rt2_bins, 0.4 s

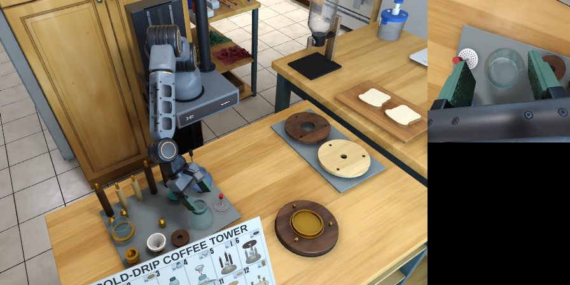R 598 -224 999, 50 28 -82, 48 -88 0, 69. Base. Camera 1201 -455 1837, -65 32 -69, 50 86 -7

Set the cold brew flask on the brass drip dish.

0 129 128 122 128 128 128 68 128 128 128
